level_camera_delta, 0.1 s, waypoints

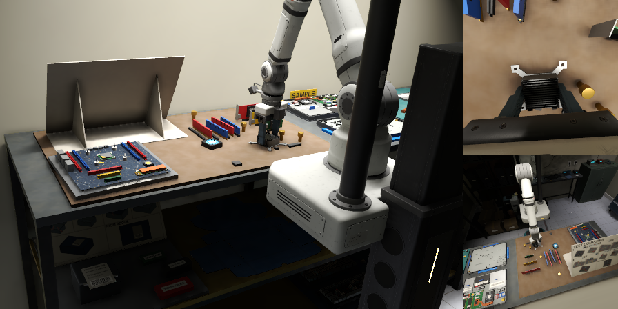R 153 546 1439, 0 100 0, 68 0 73, 57. Base. Camera 1430, 2 39 92, 100 -6 0

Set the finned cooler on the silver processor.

R500497500500499500487 B500500500
